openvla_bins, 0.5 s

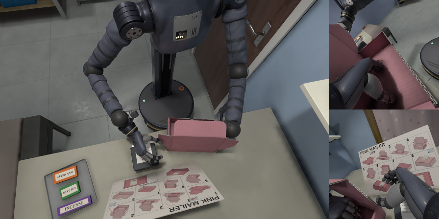R -22 178 764, 85 29 45, -2 86 -52, 51, tips 15 14 124, 21 80 126, 4 80 125, -12 81 121, -27 83 109. L 174 149 925, -6 41 91, 100 2 5, 90, tips 14 5 124, 20 -100 126, 3 -100 126, -13 -100 121, -28 -99 105. Base. Camera 1739, 4 -39 -92

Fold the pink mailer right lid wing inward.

142 107 141 127 128 128 136 129 128 128 128 127 128 128 127 128 128 127 128 129 127 128 128 128 128 128 128 128 234 128 128 128 128 128 128 129 128 128 128 128 128 128 128 128 128 128 128
